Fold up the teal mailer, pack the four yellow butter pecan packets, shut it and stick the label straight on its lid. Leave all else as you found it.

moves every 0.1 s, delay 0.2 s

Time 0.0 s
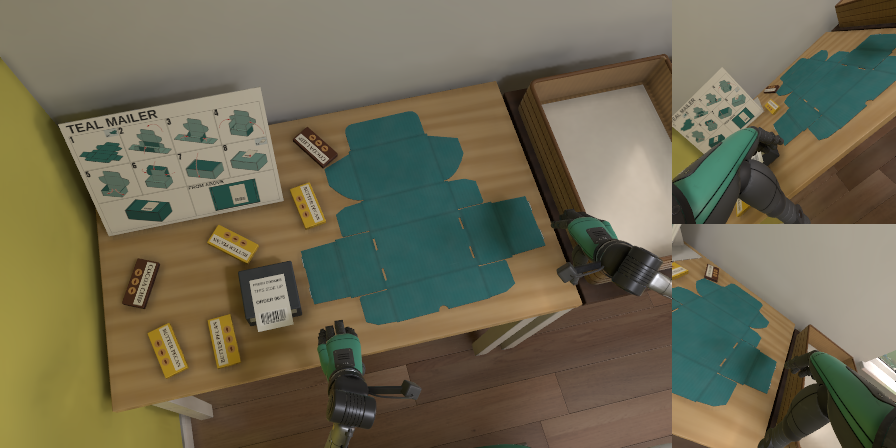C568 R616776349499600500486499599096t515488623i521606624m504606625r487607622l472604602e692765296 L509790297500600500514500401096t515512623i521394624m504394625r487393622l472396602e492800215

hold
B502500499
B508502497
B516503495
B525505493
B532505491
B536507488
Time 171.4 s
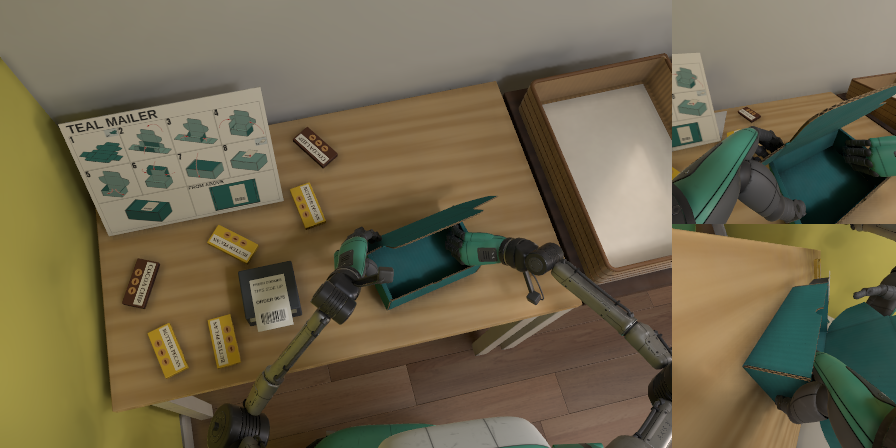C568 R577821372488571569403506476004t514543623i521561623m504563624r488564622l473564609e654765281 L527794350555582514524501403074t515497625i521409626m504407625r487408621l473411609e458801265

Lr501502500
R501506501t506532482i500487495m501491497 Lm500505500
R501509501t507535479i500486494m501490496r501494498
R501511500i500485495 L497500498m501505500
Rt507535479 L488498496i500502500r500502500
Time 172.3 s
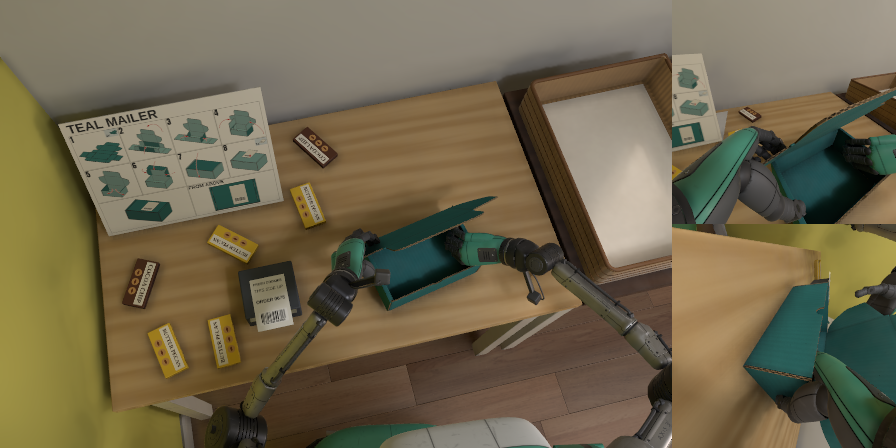C568 R577821372487571569403506476004t514543623i521561623m504563624r488564621l472564610e654765281 L522793348556582514523500403072t515497625i521411625m505410625r488410621l473411609e453800262

L484500488
L492503486m499501500
L500506485m499500500
L508507485m500499500
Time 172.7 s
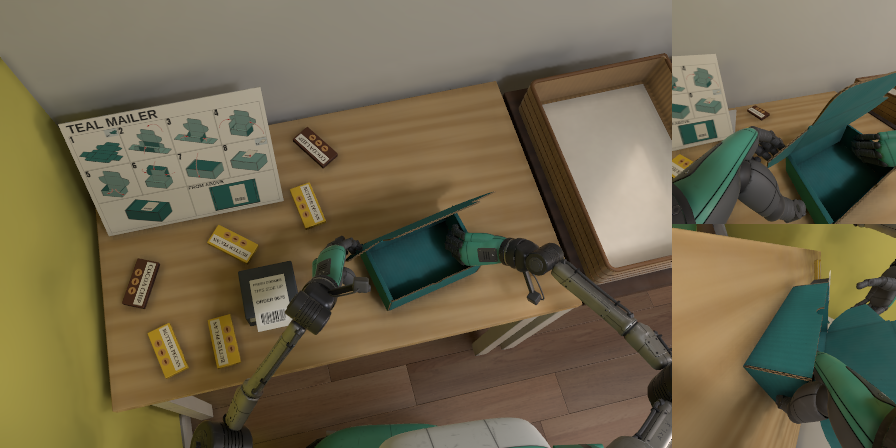C568 R577821372488571569403506476004t514544623i521561623m503564624r487565621l472564610e654765281 L514792343556582513523500403071t515497625i521410625m504412625r488409621l473411609e448800255

L510505489
L508503494m501500500
Li500505501
Li500507502
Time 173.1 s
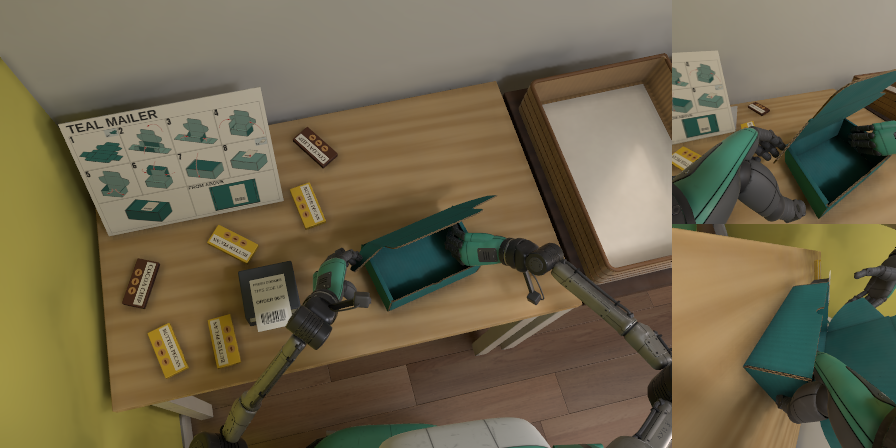C568 R577821372487571569403506476004t514544623i521561623m503564624r487565621l472564610e654765281 L516794338555582514523501403074t515497625i521406625m503410625r488409621l473411609e448801252

hold
L504502500i500509501
L508504496
L514506491i501510501
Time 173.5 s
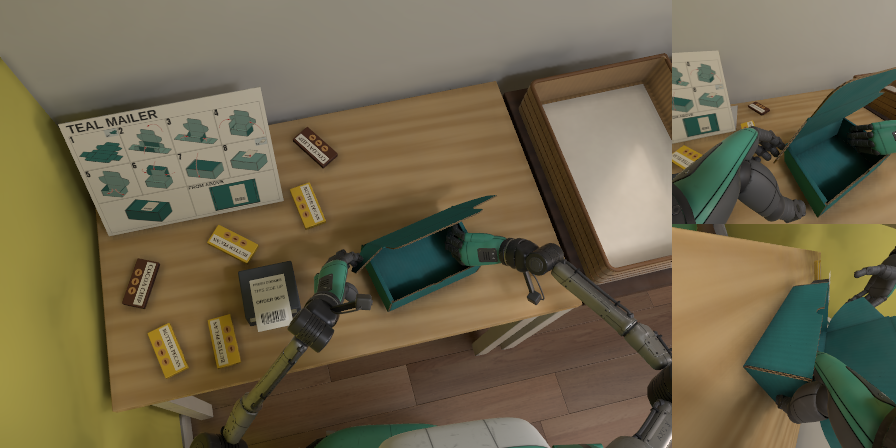C568 R577821372487571569403506476004t514544623i521561623m503564624r487565621l472564610e654766281 L516794338555582514524501403074t515497625i520406626m504410625r488409621l473411609e448801252

L520506491i501510501
L524505495i502512501m500501500
L527504501i503513501
L529503505i505514501m501502500
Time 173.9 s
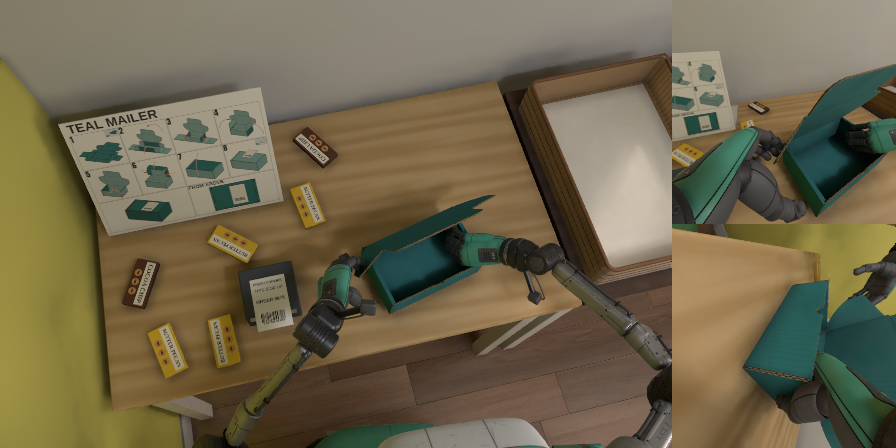C568 R577821371486571569404506474004t514544623i521561623m503564624r487565621l472565610e654766281 L519794336555582516526502403075t515497625i518405625m504409625r488409621l473411609e450802252

L530501509
L529499511i507516501m502504500
L525501507i508518501m503506500
L518503502i508519501m503507500
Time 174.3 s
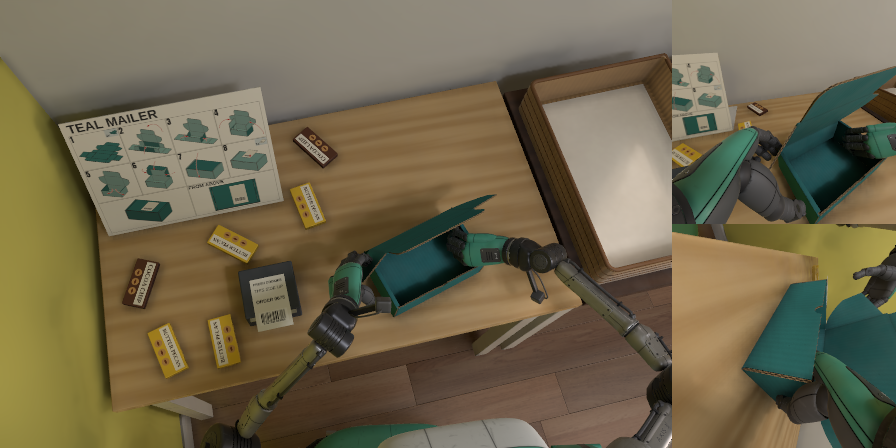C568 R577821371483572567404503473004t513543623i521561623m504564624r488566622l473566610e654767280 L524793339554583517528502404077t515497625i516404624m502406625r488409621l473411609e456803259

Li508519502
Li508520502m503508501
Li506521502
L511504499i506522502m502509501
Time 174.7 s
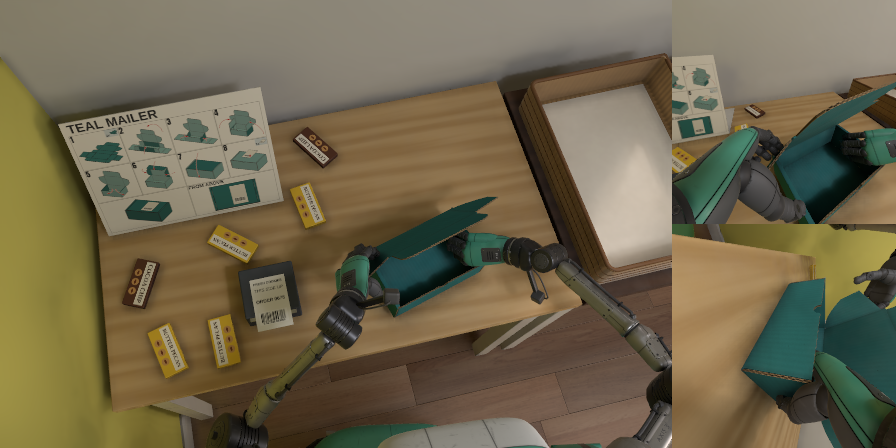C568 R578821371483572567404502474004t513544623i521561623m503565624r488566622l473566610e654767280 L526792341554583517528502404076t515497625i518405624m504406625r488409621l473410609e457803261

L504504502i506522501
L496504505m501508500
L490503508i506519500
L486503509m499499500
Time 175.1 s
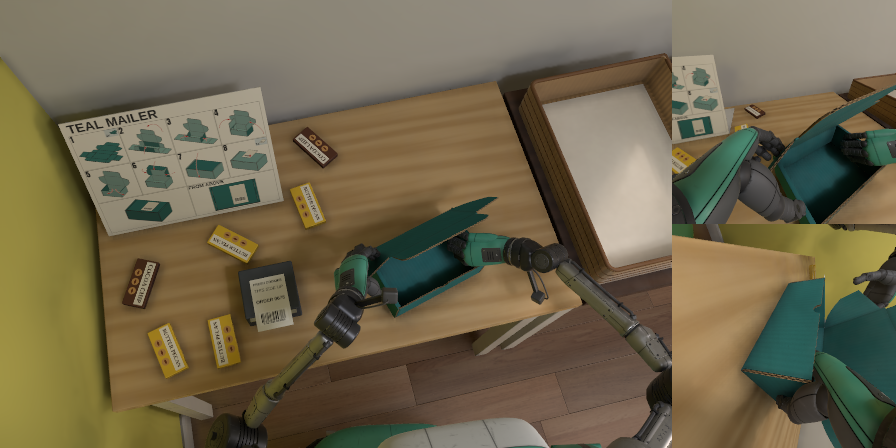C568 R578821371483572567404502474004t513544623i521561623m503565624r488566622l473566610e654767280 L525792341554582516527501404070t515497625i520411626m506412626r488409621l473410609e455803260

R500510503 L482503510i503510500m499495500
L477505511i501503500m499494500
L476507512i500499500
L476509513i499495500
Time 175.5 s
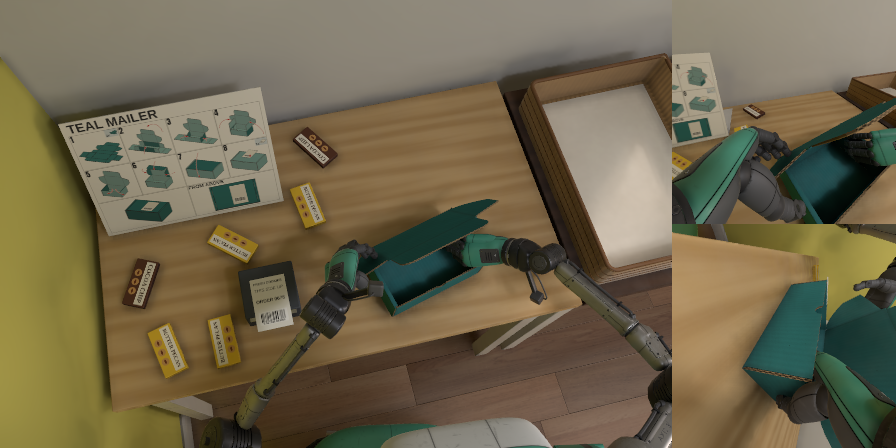C568 R577821371485571568404505474004t514544623i521562623m503564624r488566622l472565610e654766281 L519793344556582514523500403064t515497625i527424626m505412626r488409621l473410609e452801258

L477509513i499493500
L481507511i498493500
Rm501490497l501499499 L489504507i496491500
Li495493500
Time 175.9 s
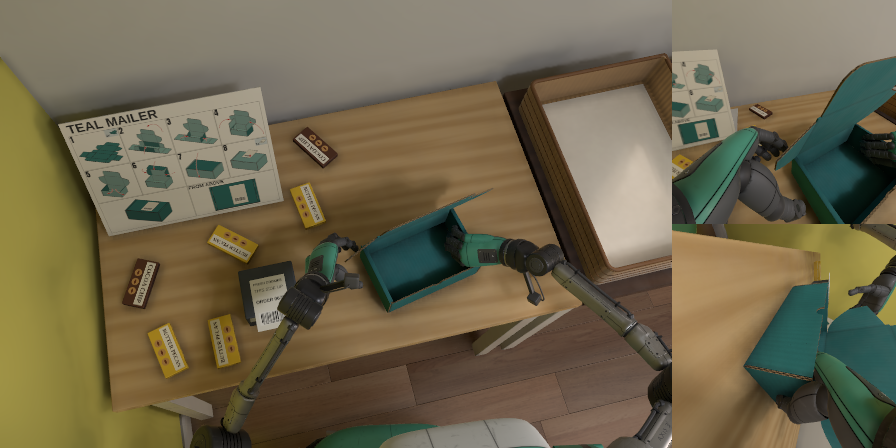C568 R577821371487571569403506476004t514544623i521562623m503564624r487565621l472564610e654765281 L509796348556582513523500403068t515497625i526418626m505410626r488409621l473410609e448800255

Li497495499
Li498498499
hold
hold
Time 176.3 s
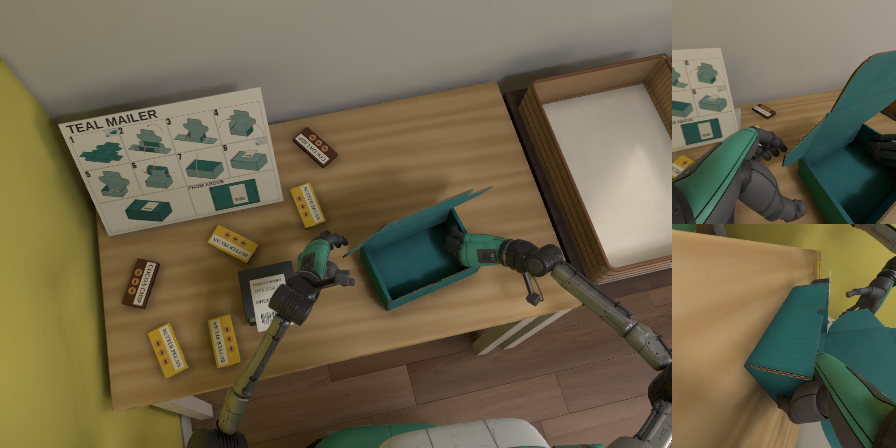C568 R577821371488571569403506477004t514544623i521562623m504564624r487565621l473565609e654765281 L507797349556582513523500403072t515497625i521410625m505410626r488409621l473410609e448800255

hold
L501501503
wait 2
L500501502
hold
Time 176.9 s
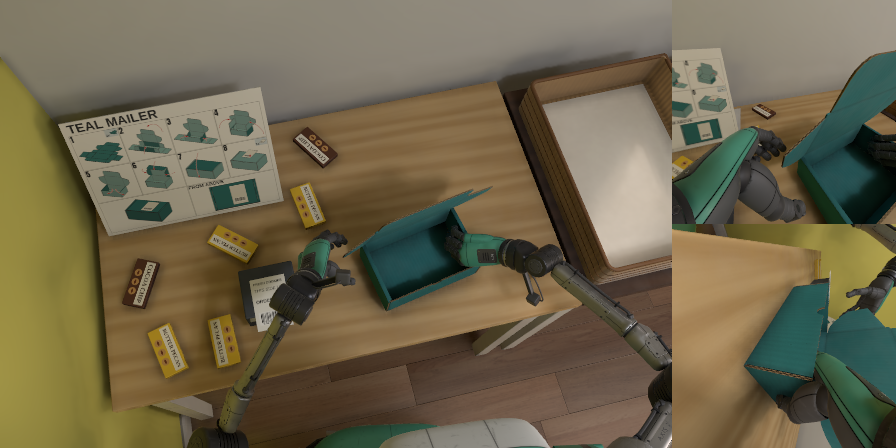C568 R577821371488571569403506477004t514544623i521562623m504564624r487565621l473565609e654765281 L507797350556582513523500403072t515497625i521410625m505410626r488409621l473409609e448800255

Li500502500m499501500r500502500l500501500
L503499503498496503500t500496500i500505500m499505500r500505500l500505500
L505495505496491506500i500506500r500505500l500504500
L508492506494488508500i500505500m500505500r500505500l499501499
Rt506536478l499499500 L508491507494487509500t500497500i500505500m500505500r500505500l499498499
L508492507494487509500t500497500i500505500m500505500r500505500l499497498
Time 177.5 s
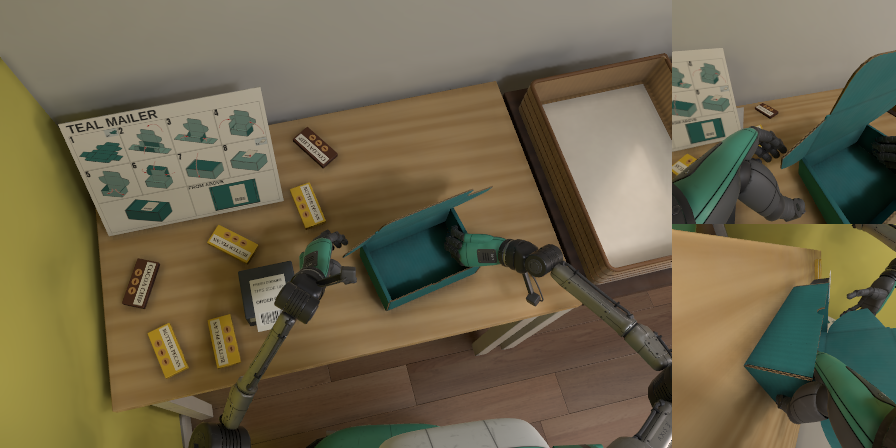C568 R577821371488571569403506477004t514544623i521562623m504564624r487565621l473565609e654765281 L508795350550585514530498405064t515494625i521415625m504414626r488414621l474417611e451799261

L507492507494487509500t500497500i500505500m500505500r500505500l499492498
L507492506494487510500t499496500i500505500m500505500r500505500
L507491506494487510500t499496500i500505500m500505500r500505500
L508492507494487509500t500496500i500505500m500506500r500505500
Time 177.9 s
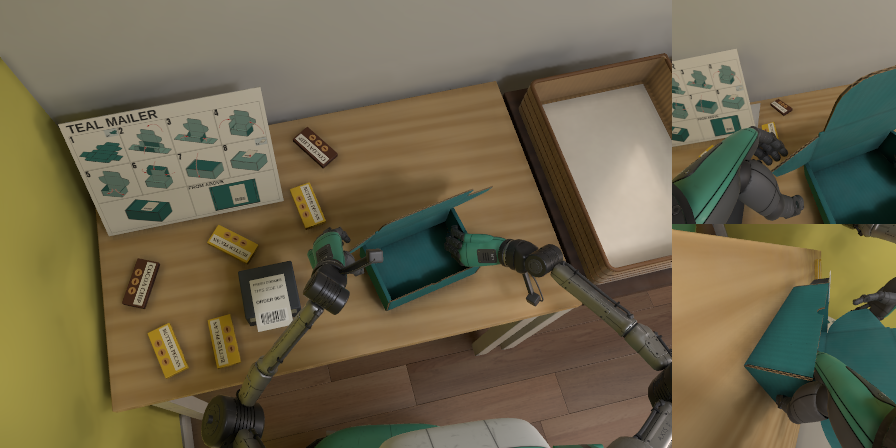C568 R577821371488571569403506477004t514544623i521562623m504564624r487565621l472565609e654765281 L511792352537592515547495412055t515491625i521421625m504420626r488420621l473414610e458795273

L508492507494488509500t500496500i500505500m500506500r500505500
L506495505496492506500t500496500i500505500m500506500r500505500
L502498503498496503500t500496500i500505500m500506500r500505500
L500501502t500495500i500505500m500506500r500505500
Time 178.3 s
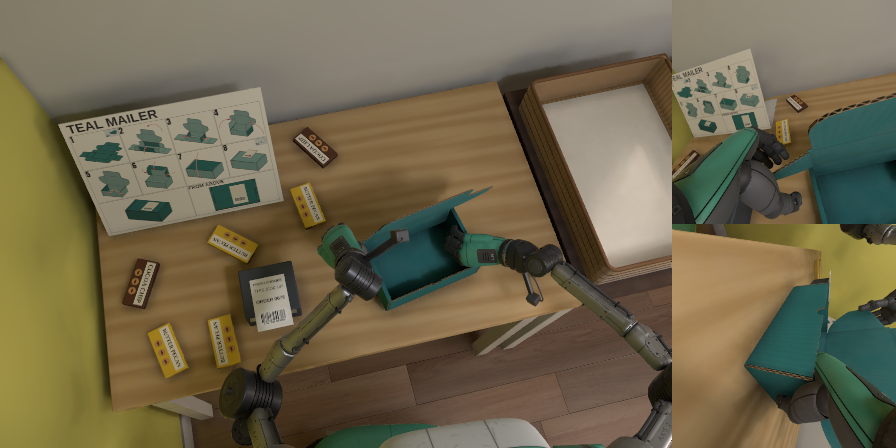C568 R577821371488571569403506477004t514544623i521562623m504564624r487565621l472565609e654765281 L513789354523597512562495422044t515486625i521427625m504427626r488426621l473410609e466790283

R502510502 Lt500495500i500505500m500506500r500505500
Lt500495500i500505500m500506500r500505500
Lt500495500i500505500m500506500r500505500
Lt500495500i500505500m500506500r500505500
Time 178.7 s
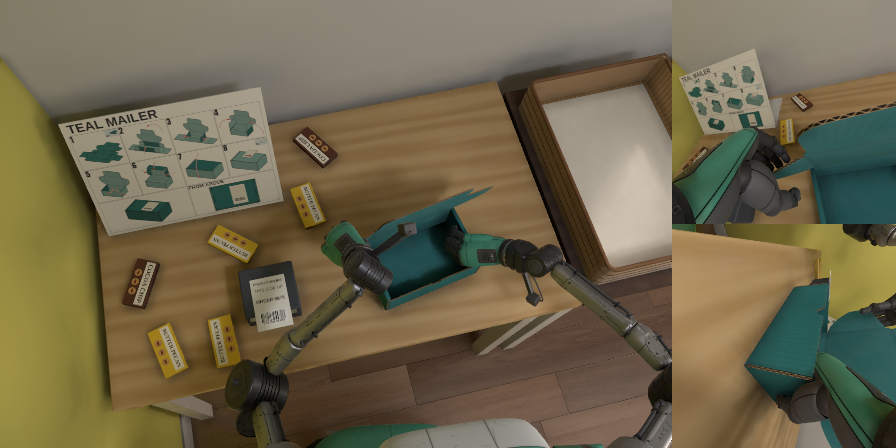C568 R577821371488571570403506477004t514544623i521562623m504564624r487565621l472565609e654765281 L513788354521597512564495423030t515480625i521434625m504435626r488433621l473410609e466790284

Lt500494500i500505500m500506500r500505500
Lt500494500i500505500m500506500r500505500
Lt500494499i500505500m500500499r500505500
Lt500494500i500505500r500505500
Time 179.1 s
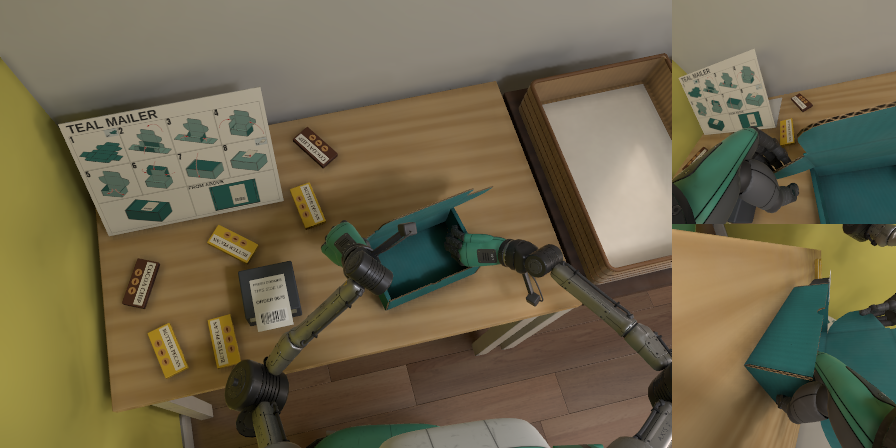C568 R577821371488571570403506477004t514544623i521562623m504564624r487565621l472564609e654765281 L513788354522597512564495423019t515474625i521439625m504441626r488439621l472410609e466790284

Lt500495500i500505500r500505500
Li500506500r499500500
Lt500495500r500499500
Lt500495499i500501499
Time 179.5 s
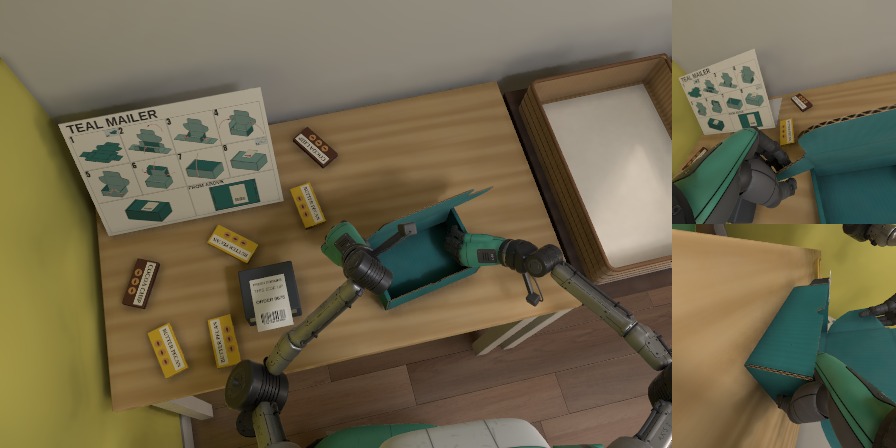C568 R577821371488571570403506477004t514544623i521562623m504564624r487565621l472564609e654765281 L513788354522597512564495423010t515468625i521445626m504441625r488444622l472410609e466790284

Ri499485494m501490496l501499500 Lt500495499r500499500
Lt500496500
Lt500497499i500505499m500501500r500501500
Lt501488496i500511497m501504499r500502499
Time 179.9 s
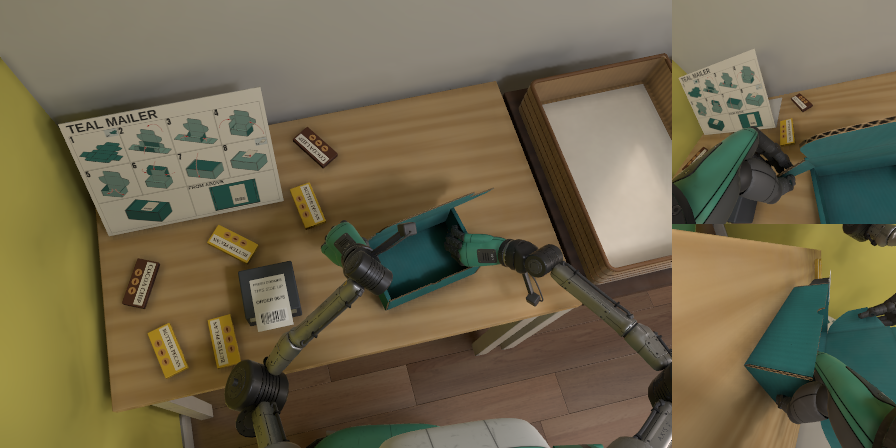C568 R577821371488571570403506477004t514544623i521562623m504564624r487565621l473565609e654765281 L513788354522597512564495423005t515463624i521446625m504440625r488442622l472410609e466790284

Lt502479490i499516493m501506497r500503499l500501500
Lt503476488i498517492m500506497r500503499
Lt503476489i498517492m500505498r500503499l500501500
Lm500503499l500502501
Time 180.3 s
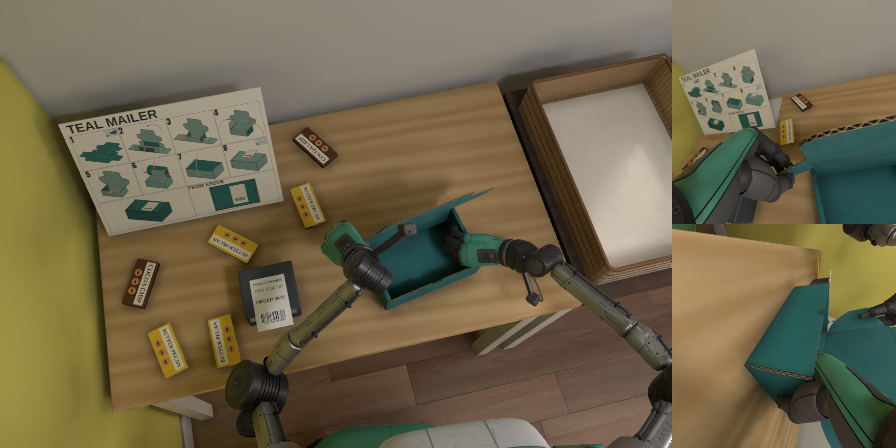C568 R577821371488571570403506477004t514544623i521562623m504564624r487565621l473564609e654765281 L513788354522597512564495423000t515460623i521448625m505444623r488443621l472411609e466790284

L501501501499498499500r500503499e499498502
L503501501499491497500e494487507
L503501500498484496500i497518492l501499500e481468514
L504501500497480495500e476455518
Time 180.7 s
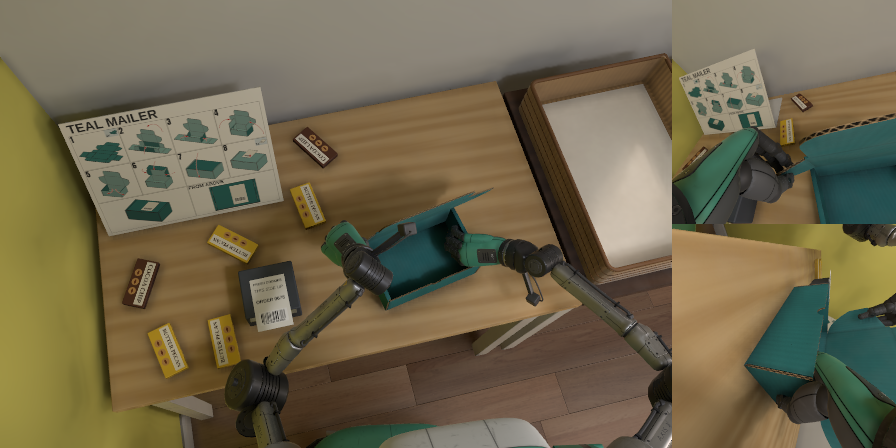C568 R577821371488571570403506477004t514544623i521562623m504564624r487565621l473564609e654765281 L513789354522597512565495424000t515460623i522448625m504445623r487444621l472412610e465788285

L502502500496480494500e480454517
L503501500496480494500e488458514
L504501500496480494500e495462513
L505500501495480495500t507476489i500516493r501504498e501465513
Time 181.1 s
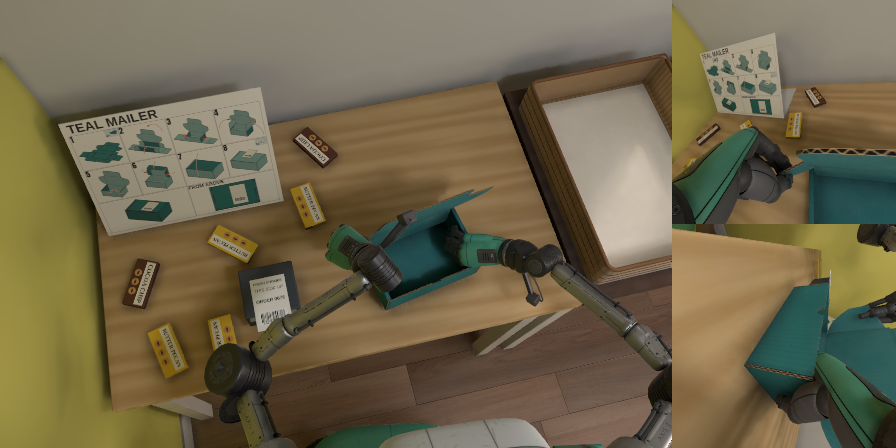C568 R577821371488571570403506477004t514544623i521562623m504564624r487565621l473564609e654765281 L515788354525596516582488444000t513461623i519449625m504445623r487443621l472412610e457771291

L506500502494480495500e506468513
L507499504494480495500e510471512
L509499504495480495500e512474510
L511499505495480496500e516477510
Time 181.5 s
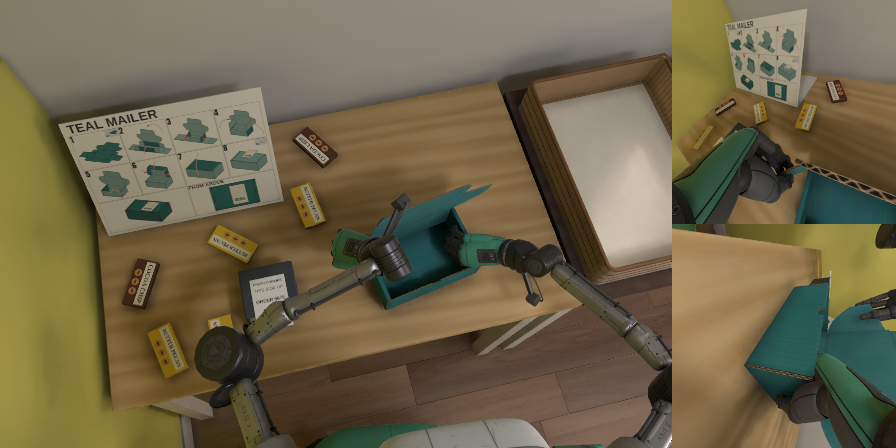C568 R577821371488571570403506477004t514544623i521562623m504563624r487565621l473564609e654765281 L517788354527595518594478474000t515461624i524449625m504445623r488443621l472412610e459758296

L512500506495480497500i495517492e519479510
L513501507496480497500e521482510
L515500508497480497500e523484509
L517500510497480498500e526486508
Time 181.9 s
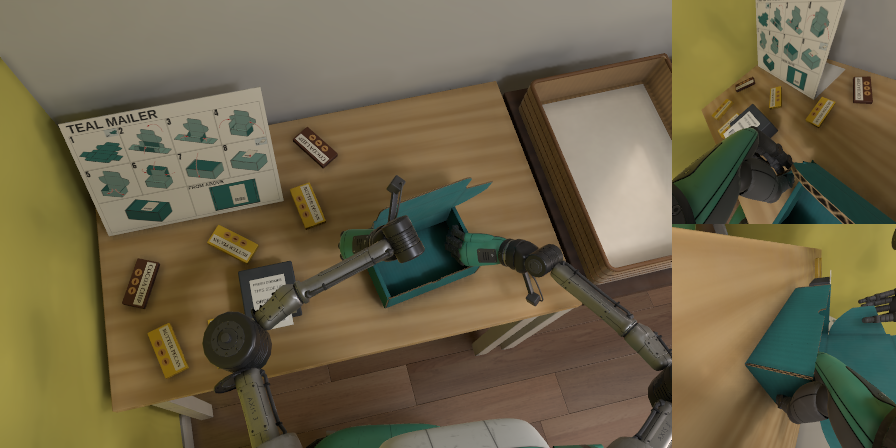C568 R577821372489571570403506478004t514544623i521562623m504563624r487564621l473564609e654765281 L520787355526595519597474499000t515461623i523448626m504445623r488444621l472412610e465749300

Rt506536477m500491497l500498500 L516501510497484499500t506476489r500501500e526489507
L511502507498491499500e516495504
Le505499501
hold
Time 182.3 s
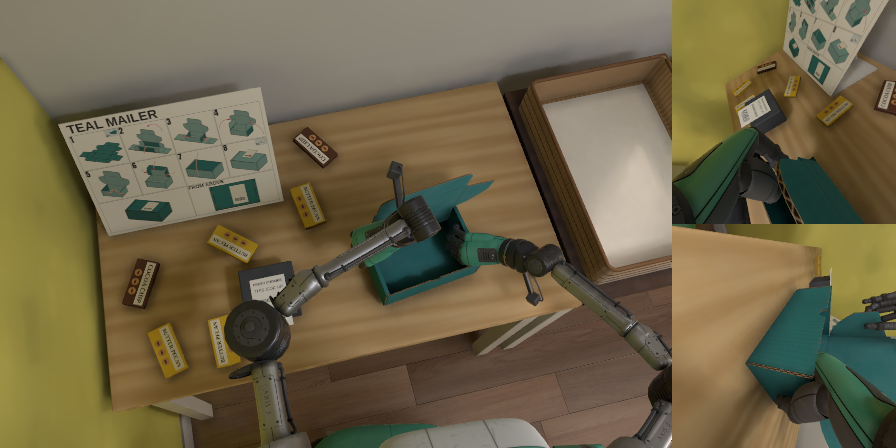C568 R577821372489571570403506478003t514544623i521562623m504563624r487564621l473563609e654765281 L525787358521595522593473524000t515460623i521447626m504446623r488446620l472413610e474744302

Rt506537477l500501500
L504503502500502499500t505480491i499516493m500501500
L502503502501506500500t502491497i499507497m500501500l500499500e496497499
Rl500499500 L500504502502512500500t499500500i499500500m500499500e490491497
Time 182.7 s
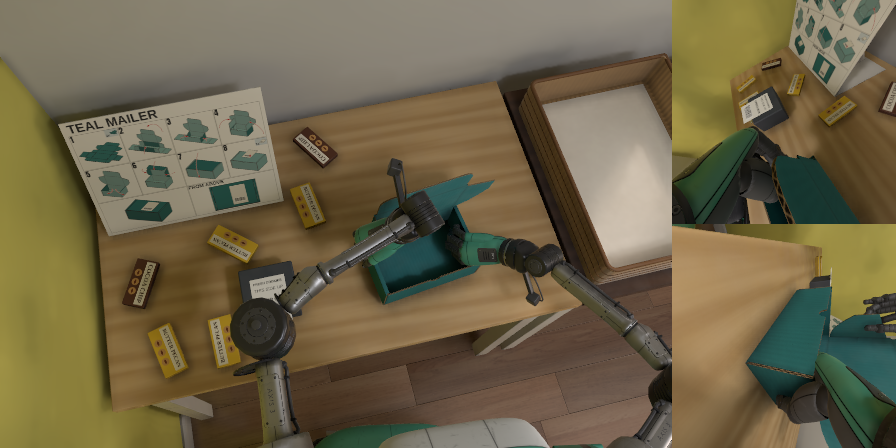C568 R577821372489571570403507478003t514544623i521562623m504563624r487564621l473563609e654765281 L525787358521595523593473526000t516460624i522447626m504446623r488446620l472413610e474744302

L498503501503516500500t498501500i497499500r500499500e486487496
L497504501503516501500t499502500i499499500m500497500r500497500l500498499e485486495
L497504501503516501500t500502499i499499499m500497500r500496500l500497499e485491495
L497503501503516501500t500500499i500501499m500499500r500499500l501500500e485496495
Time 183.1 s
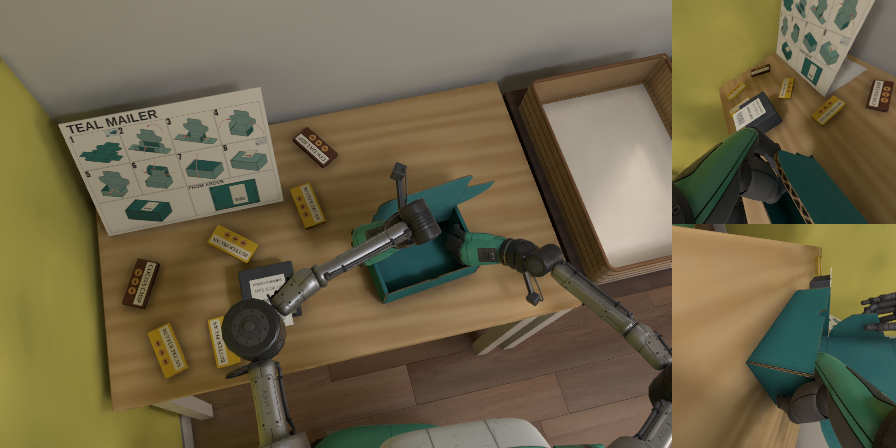C568 R577821372489571570403507478003t514544623i521562623m504563624r487564621l473563609e654765281 L524787358524594523596474508003t515462624i521444627m504445623r488445620l472412610e469739301

L495502502502515501500t500506500i500493499m500493501r500494500l500495498
L494501502501514501500t500513501i500485498m500487502r500489501l500490496
L493501502500513501500t500518501i499480498m500484502r500483501
L492501500500513501500t500505501i500488499m500494501r499494501l500495498
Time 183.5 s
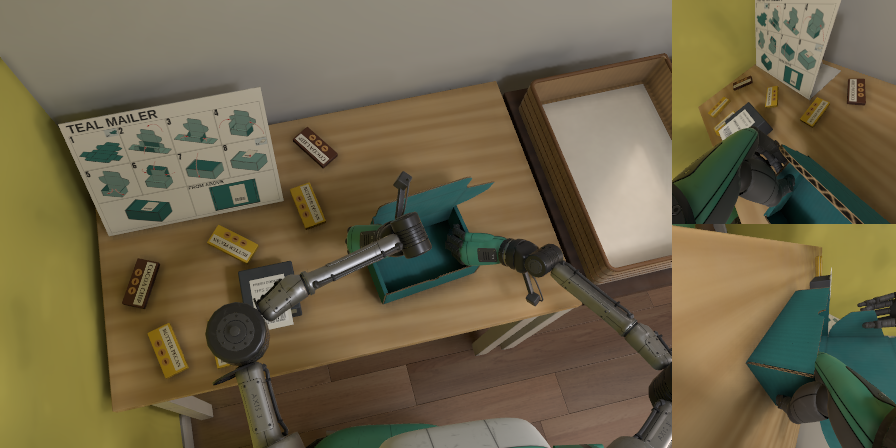C568 R577821372490571570403507478003t514544623i521562623m504563624r487564621l473563609e654765281 L522788358527594520596475488016t515468624i521437626m504437624r488438621l472408608e463738299

L490501492499511501500t500503500i500498500m500496500r499497500l500495498
L488502482499507501500t500506500i500499501m500493500r500495500l500494497
L485503473499503501500t500513500i500493501m500487500r500492500l500496498e478497488
L482505468498500502500t500504500i500500501m500497500r500497500l500497498
